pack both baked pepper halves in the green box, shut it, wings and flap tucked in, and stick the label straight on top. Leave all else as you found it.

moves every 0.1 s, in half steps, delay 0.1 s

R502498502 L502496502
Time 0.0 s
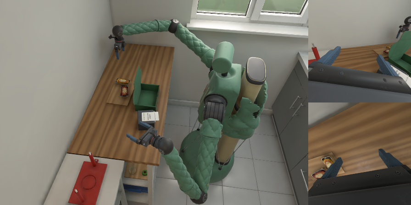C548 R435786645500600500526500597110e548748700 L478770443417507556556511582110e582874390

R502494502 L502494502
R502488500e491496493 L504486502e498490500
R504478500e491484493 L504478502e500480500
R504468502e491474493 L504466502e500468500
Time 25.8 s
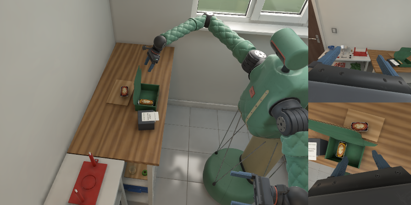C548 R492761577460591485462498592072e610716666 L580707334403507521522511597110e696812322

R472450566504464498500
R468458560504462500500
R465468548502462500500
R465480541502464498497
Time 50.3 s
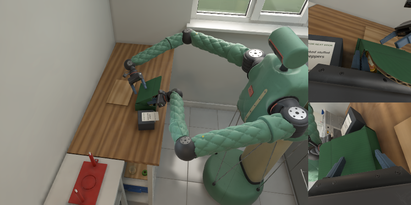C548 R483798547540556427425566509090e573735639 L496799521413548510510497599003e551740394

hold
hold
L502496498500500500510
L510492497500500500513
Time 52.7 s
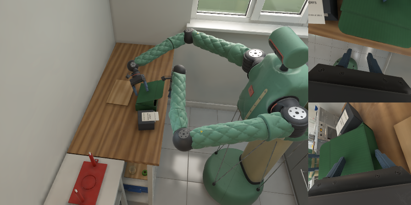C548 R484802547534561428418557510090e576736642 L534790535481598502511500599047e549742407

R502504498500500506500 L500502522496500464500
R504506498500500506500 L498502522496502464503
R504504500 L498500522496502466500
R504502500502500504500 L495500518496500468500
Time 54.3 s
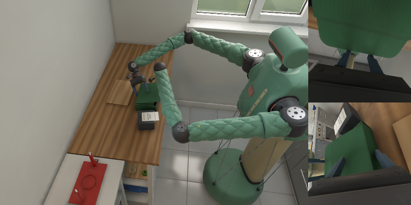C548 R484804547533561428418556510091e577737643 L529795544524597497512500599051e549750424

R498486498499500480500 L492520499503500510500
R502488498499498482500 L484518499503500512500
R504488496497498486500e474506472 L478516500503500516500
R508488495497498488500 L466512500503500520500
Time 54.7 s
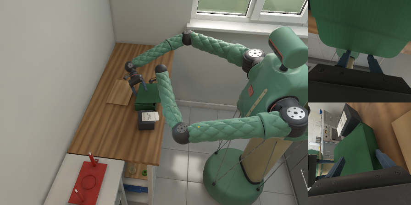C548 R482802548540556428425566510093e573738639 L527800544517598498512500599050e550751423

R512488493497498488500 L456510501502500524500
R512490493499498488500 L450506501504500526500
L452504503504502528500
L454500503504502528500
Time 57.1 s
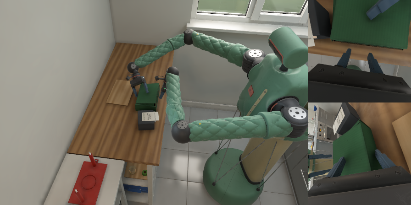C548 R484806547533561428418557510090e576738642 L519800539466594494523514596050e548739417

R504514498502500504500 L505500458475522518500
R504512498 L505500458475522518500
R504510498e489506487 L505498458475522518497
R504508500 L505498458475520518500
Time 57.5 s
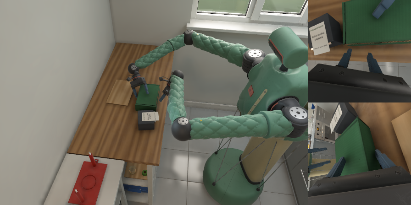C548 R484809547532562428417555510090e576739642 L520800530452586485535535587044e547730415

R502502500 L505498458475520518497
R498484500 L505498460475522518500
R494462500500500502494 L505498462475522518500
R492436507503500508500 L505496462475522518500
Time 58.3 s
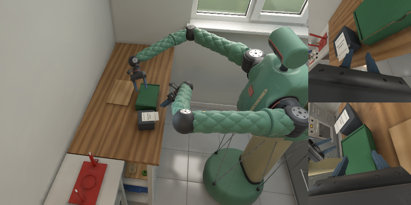C548 R484795551525570433411544512062e579732646 L521800514425562477543572554034e547713413

R522472535514498533487 L506498464475520518500
R523472537516498533500 L506498464475520518500
R522472535516496533488 L508498463475522518500
R522472533514496531500e538480527 L507496461475522518500
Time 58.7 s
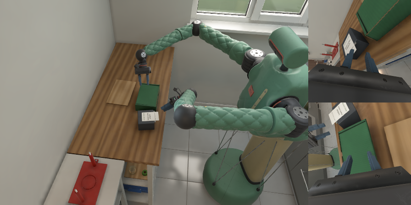C548 R489790559508581442403519514036e591727655 L521800506414547480539586533034e548705414

R520472531514496529495 L508496463477520518497
R516476525512498523500 L508498465477520518497
R513484515507498516500 L508498469477520516500
R507490508505500508500 L506498474481516513500e504476524
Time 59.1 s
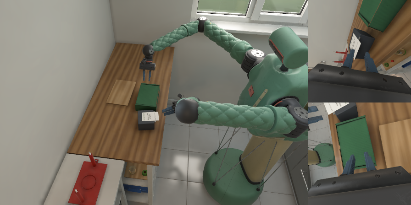C548 R492785565493586450401499513028e601723661 L523800499406532487531594512031e549698416

R504496502 L503498482489510509500
R502498498500500500500 L503498490494504504500
hold
L504496498500500500500
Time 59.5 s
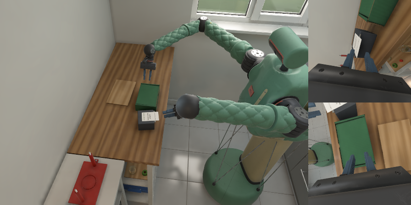C548 R492785566491586451401497512028e603723663 L523801496404526491526597502031e550693419

hold
L500498498
L490500497
L478502496500500500497
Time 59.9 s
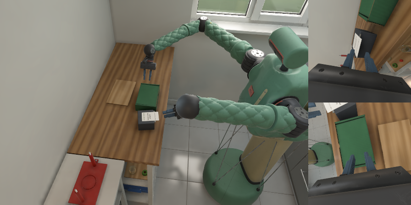C548 R493785566491586451401497512028e603723663 L523801496404526491526597502031e550693419

L464502494
L457502493
L462500495
L474498496500500500486
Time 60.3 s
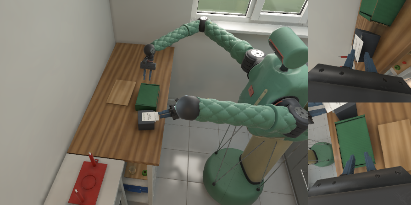C548 R492785566491586451401497512028e603723663 L514802495404526491526597502028e550693417

L484494495
L490492497500500500486
L496492498
L500494498
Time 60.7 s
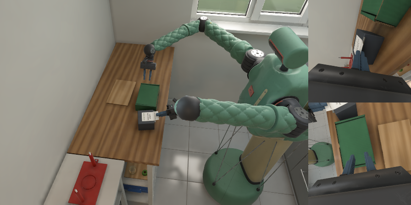C548 R493785566491586451401497512028e603723663 L511801494404526491526597502000e550693416

hold
hold
hold
L508478499
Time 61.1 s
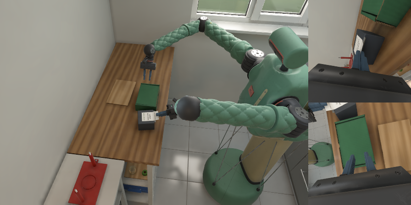C548 R492785566491586451401497512028e603723663 L511801494404526491526597502000e551692416

L518458501e506472502
L528442502e508464501
L530434504e510462497
L525434514500502500500e512462501
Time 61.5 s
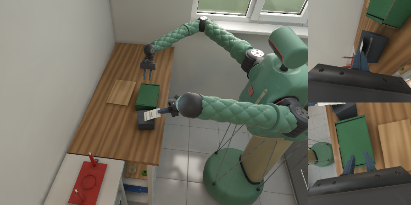C548 R492785566491586451401497512028e603722663 L514792495404526491526597502000e552686415

L516436531500504500500e511466511
L496450562502506498500e506476530
L480466588502510496500e499494546
L473482604500512494500e496506556
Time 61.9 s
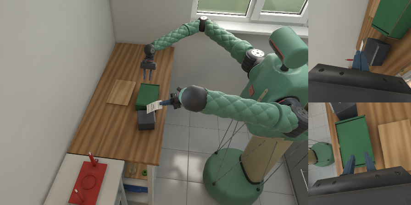C548 R493785566491586451401497512028e603722663 L515781505404527495527596501000e555678417

L473490606500514494500e494514561
L473502606500514496500e493522567
L475508602500514496500e491532567
L476518596502512496500e490542563
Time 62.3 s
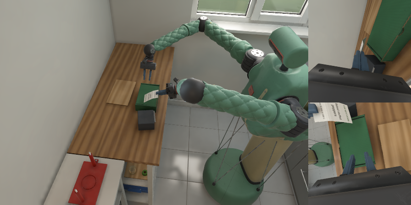C548 R492785566491586450401497512028e603722662 L509780528405531504531595498000e554678429

L478522588502512496500e492544561
L483522567500510496500
L489516545500508498500
L498508522
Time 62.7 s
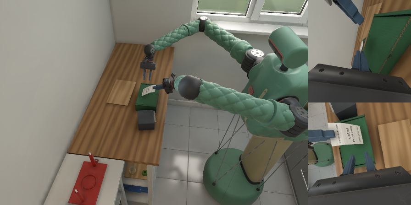C548 R492785566491586450401497512028e603723662 L505785545407534510534594495000e553685441

hold
hold
hold
L500516498500500498500
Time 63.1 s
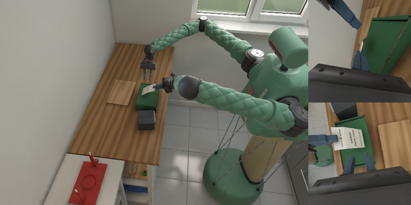C548 R492785566491586451401497512028e603722662 L505786547407534512534594495000e553686442

R502498498 L500536498500500496500
R501506484 L502548498499500492500
R500514468 L502546498499498488500e493536511
R496524446 L502538498499498480500
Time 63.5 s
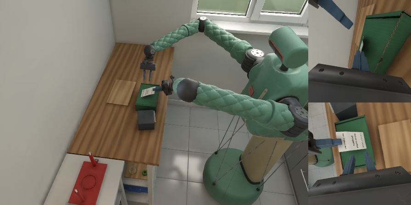C548 R492786564491586451401497512028e602723662 L504794547408538511538592495000e552691443

R495532432 L500528498498500476500
R497538426 L500518498498500478500
R497542432 L502512498499500482500
R497540456e462514473 L504506500
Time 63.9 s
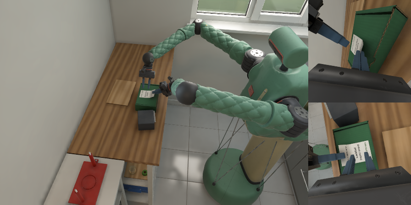C548 R491794550491587451401497512028e594725657 L504800547415552510552585494000e551694441

R500538478
R502532494
R504526498
R502512498
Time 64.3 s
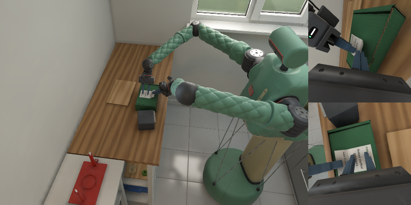C548 R490803546491586451401497512028e589727654 L504801547417554510554584494000e551694441

R502506498
hold
hold
L502492498500500500512
L502490496
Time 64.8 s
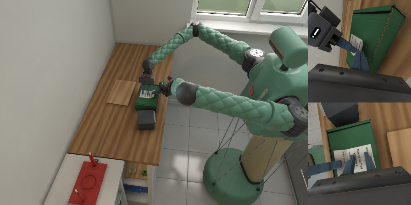C548 R490803546491586450401497512029e589728654 L504801547417555510554584494000e551694441

L508486495
L520484495
L538476495
R502502498 L547472489500500500513
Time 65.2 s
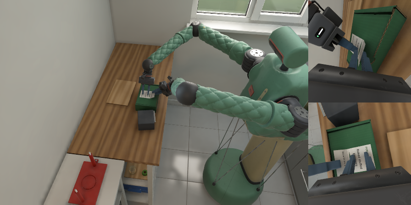C548 R490803546491586450401497512028e589728654 L505800547417555510554584493012e551693440

R506490498 L552462472e505474482
R514478497 L551452452500500500516e508460467
R534474494 L550446438e511452455
R552482492 L548442435500500500513
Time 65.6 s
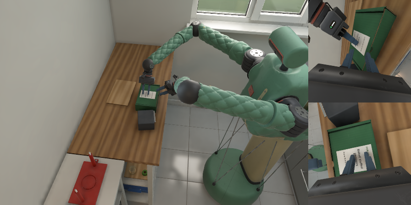C548 R491802546491586450401497513028e590727654 L515793541417555510554584493042e552686435

R548498495 L546446437
R528510496 L538452443500500500506
R512518497 L529464454
R502518500e489504493 L518476469
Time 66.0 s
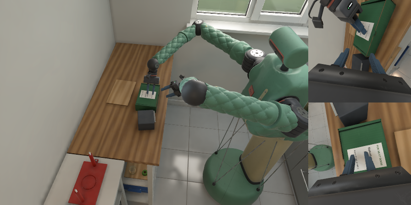C548 R499801545491586451401497512028e594728657 L524781528417555510554584493061e555675423

R502512500 L509486485
hold
L504498498
hold
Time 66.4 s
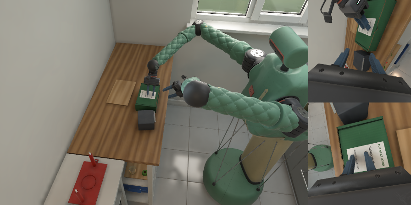C548 R499803545491586450401497513029e594727657 L526778524417555510554584493061e556672419

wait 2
R504486500
R504468502502500500504
R511446513
R522434531500500500513
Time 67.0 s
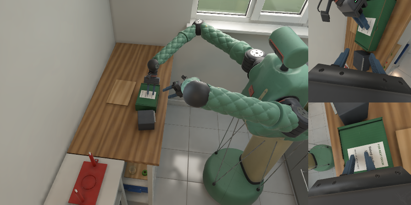C548 R499801545491586451401497513028e595727658 L526779524417555510554584493061e556672419

R533430546
R538432556500498500508 L504496500
R540434561
R538438562500500500507
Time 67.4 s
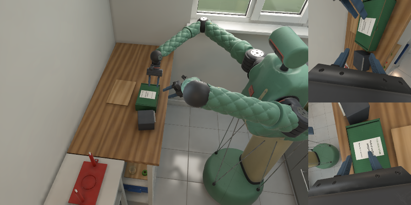C548 R505787555491586451401497512049e605724664 L527778524417555510554584493061e557672419

R536442558
R534444552500500500504
R527456538
R518470525
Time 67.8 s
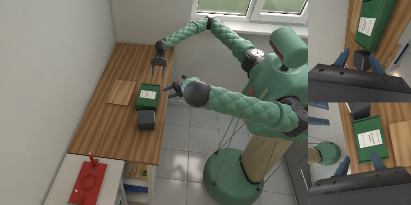C548 R513775567491586450401496512060e619722670 L526779524417555510554584493061e557672419

R509484509
R504494502
hold
hold
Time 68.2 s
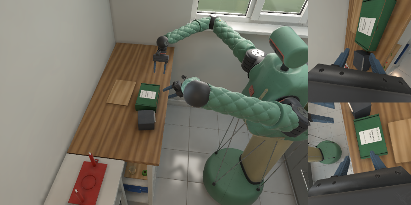C548 R515772571491586450401497512060e623722672 L526779524417555510554584493061e556672419

R504496498
hold
hold
hold
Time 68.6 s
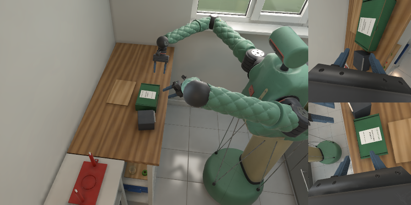C548 R515772571491586450401497512060e623722672 L526779524417555510554584493061e556672419

hold
hold
hold
hold
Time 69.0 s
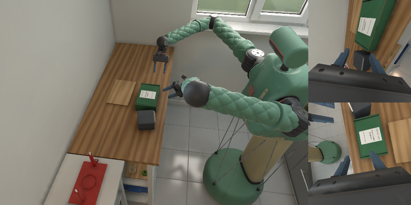C548 R515772571491586450401497512060e623722672 L526779524417555510554584493061e556672419

hold
hold
hold
hold
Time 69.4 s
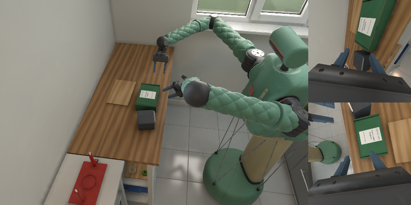C548 R515772571491586450401497512060e623722672 L526779524417555510554584493061e556672419

done
